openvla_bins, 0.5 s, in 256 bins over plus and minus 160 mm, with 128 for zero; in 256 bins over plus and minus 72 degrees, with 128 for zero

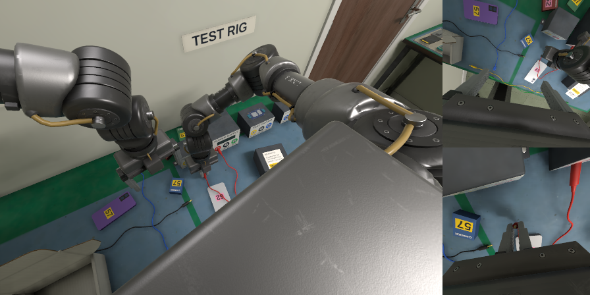R -69 102 799, 2 58 81, 88 -40 27, 11. L -162 65 509, 0 55 84, 79 -52 34, 110. Base. Camera 771, 0 -55 -84

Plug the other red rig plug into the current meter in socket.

124 130 144 128 128 128 0 128 128 128 128 128 128 255 128 128 128
